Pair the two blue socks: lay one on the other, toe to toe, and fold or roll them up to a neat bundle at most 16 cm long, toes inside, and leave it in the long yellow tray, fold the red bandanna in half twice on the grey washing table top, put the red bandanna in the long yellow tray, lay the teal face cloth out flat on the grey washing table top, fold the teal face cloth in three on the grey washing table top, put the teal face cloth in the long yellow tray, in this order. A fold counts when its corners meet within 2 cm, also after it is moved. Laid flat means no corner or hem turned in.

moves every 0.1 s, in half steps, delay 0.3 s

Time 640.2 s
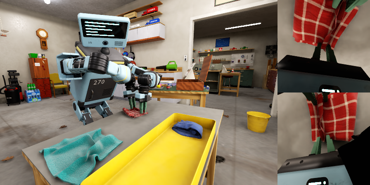C512 R488571479515597483429498429024e446493425 L505574458495600499570504571024e533522531

R504502501505500495500 L504500503507500495500
R502502502502500498500 L502500500503502496500
L500500500
R500500500 L500500500500500500500
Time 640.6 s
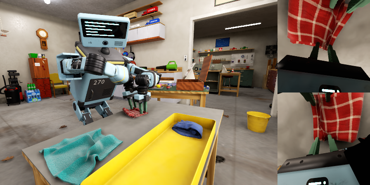C512 R489571480522597490430508429028e443495421 L506574459503600507570493571028e532520527

hold
hold
hold
R502500502 L502500502
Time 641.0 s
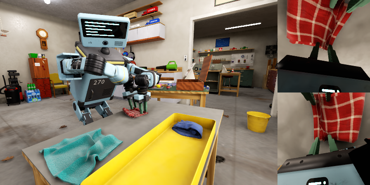C512 R489572480522597490430509429028e443495421 L506574459504600508570491570028e531520526

R505500505498500502500 L503500506498500502500
R509502509495500505500 L507502509495500505500
R512502512493502507500 L510502512493500507500
R514502514493502507500 L514502512493500507500
R516502516495500505500e522494529 L514502512495500505500
R514504514 L512504512497500504500e513496522
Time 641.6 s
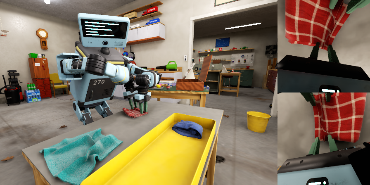C512 R490572481520597489430506429028e445495423 L507574460502600506571494571028e533521529

R514504512498500502500 L510504512498500502500
R512506512 L511502510
R510504512 L511502510
R507502509 L509502507
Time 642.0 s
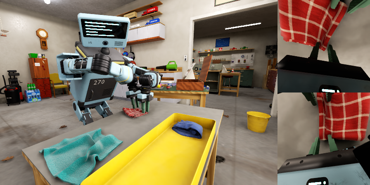C512 R494572484516597485430501429028e449495429 L510575463498600502571499571028e535521534

R505500505 L505500507
R505492505 L503492505
R503480505500500500507 L503482505500500500507
R500466500 L502468502
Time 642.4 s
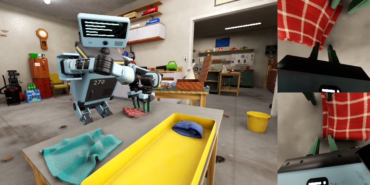C512 R496573487516597484430500429028e451496432 L512575465498600502571500571028e537521537

R497456495500500498511 L500458500500500500511
R493450493 L498452498
R491450491500500500504 L496454497500500500504
R493462493e491472491 L498464498
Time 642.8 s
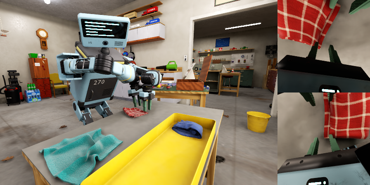C512 R496569487516597484430500429035e451494432 L512571466498600502571500571035e538519538

R495478495 L498478498
R498488498 L500488498
R500494498
hold
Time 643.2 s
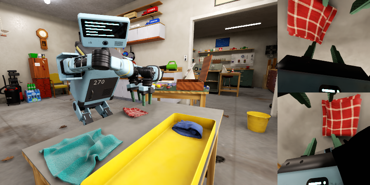C512 R495559486516597484430500429050e449488429 L512562466498600501571500571050e538515537

hold
hold
hold
R490494486499490504497
R476488468499476506494
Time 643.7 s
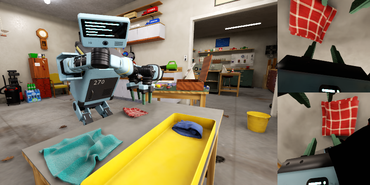C512 R495557485516597484430500429050e449487429 L512561465498600502571500571050e538514536

R460478442499456510500
R444472422498438514495e429472428
R438468409498428516500
R437470404498424516496
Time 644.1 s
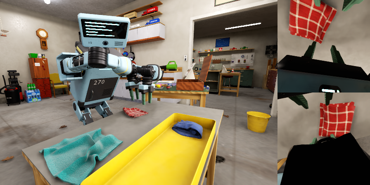C512 R491556481515598486439498421044e446486425 L512561465498600501571500571050e538514536

R441474401498424516500
R447478400498424514496e397492443 L498500502
R451482400500426512500e397496453 L493502505
R455488401500428512500e404506462 L486504510500502500500
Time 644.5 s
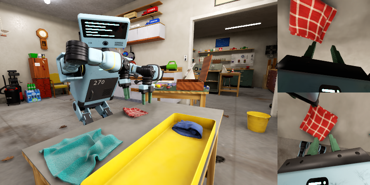C512 R478549461511599491489492401035e428481408 L512561465498600501571500571050e539515536

R451494402500428512500e403510468 L475508521498506502500
R445496403503426510500e402510476 L464510529496508501500
R432498412503428508500e396516481 L455514536498510502500
R422500424503430506500e398516490 L448514539497512504500
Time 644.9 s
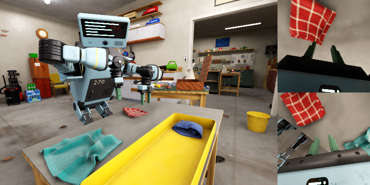C512 R468546439506600495543493410031e405481397 L510561467498600501572501570050e538515537

R429502446503442506500e416512496 L448514539495512503500
R446500464503460505500 L450514537496510501500
R470502484502478502500 L459514531498508502500
R489500494 L473508520498506502500
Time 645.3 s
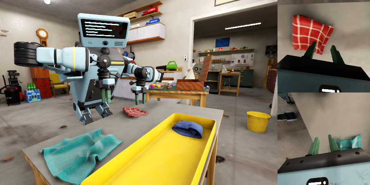C512 R453545420502600499582498443031e383484393 L499564475496600498577504564050e539518541

L486504514
L495502505
hold
hold
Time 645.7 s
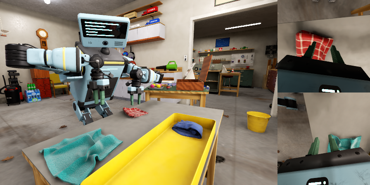C512 R447546417500600500590500456031e374486393 L492566480495600496580506559050e539521544

hold
hold
L500506500
L500512500
L500520502
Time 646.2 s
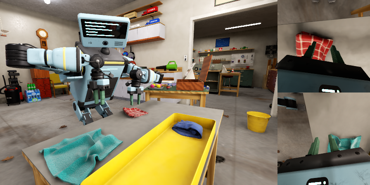C512 R447546417500600500590500456031e374486393 L491566481495600496580506559050e539522544

L500528502
L499530504
L500526502
L500520500
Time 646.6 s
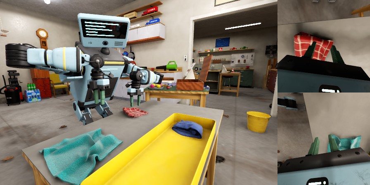C512 R447546417500600500590500456031e374486393 L491569481495600496580506559050e539523544

L500516500
L500510500
L500506500
hold
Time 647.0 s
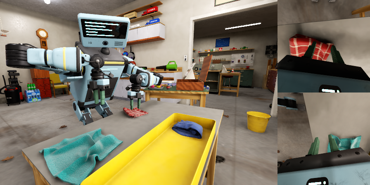C512 R447546417500600500590500456031e374486393 L491575481495600496580506559050e538526545

hold
L502502500500500500496
L502504502
L504504503500500500497
L504502503
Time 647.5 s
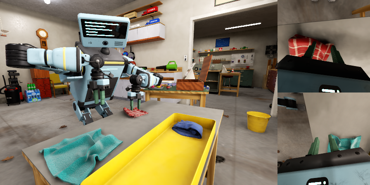C512 R447546417500600500590500456031e374486393 L491576481495600496580506559050e538526546

L504502503500500502496
L503504505
L503504505500500500497
L504504503
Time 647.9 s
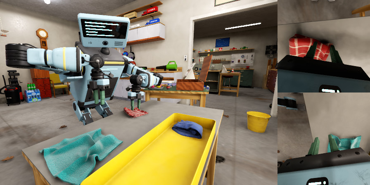C512 R447546417500600500590500456031e374486393 L492576482495600496580506559039e538526546

L504502503
hold
hold
hold
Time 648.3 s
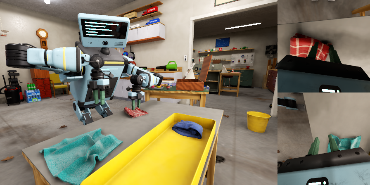C512 R447546417500600500590500456031e374486393 L492576482495600496580506559036e539526547

L500500500
L500494500
L500478500
L500464500
L498458498500490500500
L497458494500478500503
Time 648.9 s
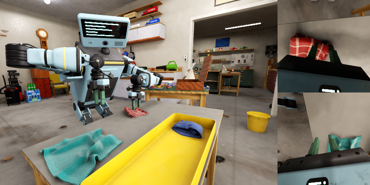C512 R447546417500600500590500456031e374486393 L493575482495600496580506559036e539526547

L496468485500456500500
L493482479500438500500
L491492475500424500500
L492496473500418500503
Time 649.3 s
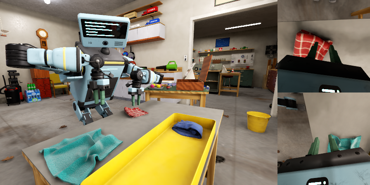C512 R447546417500600500590500456031e374486393 L492567482496600496575506565039e540522545

L490496472500418500500e486500470
L490496472500418500500e492482469
L492496473500416500500e490488468
L491498475500416500504e488494470
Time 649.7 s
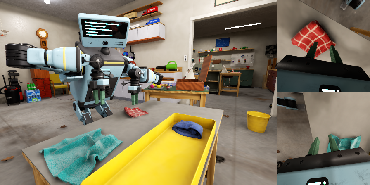C512 R447546417500600500590500456031e374486393 L491564476498600494531506595042e537524540

L491496475500416500500e488486470
L491496475500416500500e490476468
L489496474500416500500e486484468
L489496474500416500503e488482470
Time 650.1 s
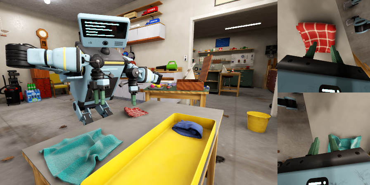C512 R447546417500600500590500456031e374486393 L489563471502600494470506595046e535522533

L491496475498416500500e486482470
L491496475498416500500e484490471
L489496474500418500500e484482471
L489496474500418500504e482484471
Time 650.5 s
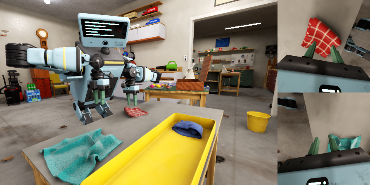C512 R447546417500600500590500456031e374486393 L487563465505600497420506559049e532518526

L489498476500420500500e481496475
L491498479500426500500e487484478
L494498485500446500500e492478483
L495498489498466500500
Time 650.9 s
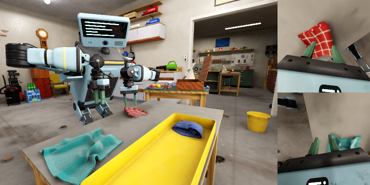C512 R447545417500600500590500456031e374486393 L485562459507600500400507501053e528514519

L497500495498482500500
L498498498500492500500
hold
L500500500
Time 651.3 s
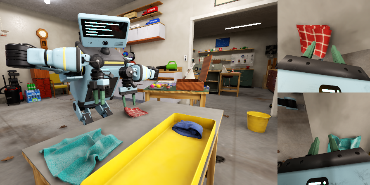C512 R447546417500600500590500456031e374486393 L483561456506600503409507460053e526512515

hold
hold
L500530500
L500560500
L500566500
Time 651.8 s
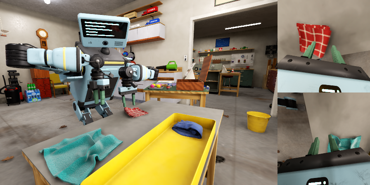C512 R447546417500600500590500456031e374486393 L483561455506600503410507457053e525512515

L500554500
L500536500
L500518500
L500506500
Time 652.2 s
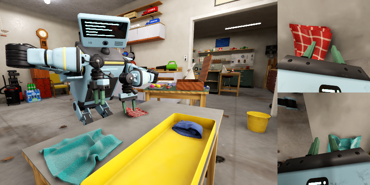C512 R447546417500600500590500456031e374486393 L483572455506600504410507457053e525517516

L500502500
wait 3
L500504500
L502504500500500500487
L506504503
L510504503500500500476
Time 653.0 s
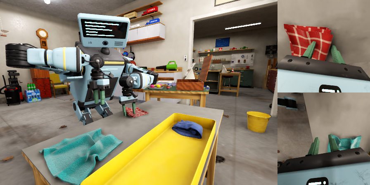C512 R447546417500600500590500456031e374486393 L483576455506600503410507457052e524520516

L515504506
L515504508500500498490
L515504508500500498490
L515504506500500500491
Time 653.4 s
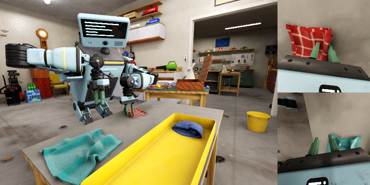C512 R447546417500600500590500456031e374486393 L484576456505600503410506457027e525520517

L515504506502500500491
L513506506502500500495
L511506506500500500495
L507506505
